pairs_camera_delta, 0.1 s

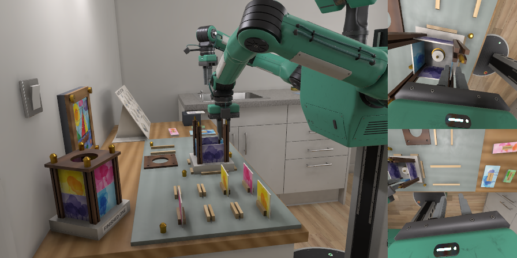R 64 -214 1288, 4 97 24, -30 -22 93, 31. L 112 27 1070, 3 97 24, 99 -6 11, 17. Base. Camera 1225, -3 -97 -25

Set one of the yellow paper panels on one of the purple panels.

R: position x=+0 y=+0 z=+0 | L: position x=-2 y=-45 z=-15 | base forward=+0 left=+0 turn_left=+0.0
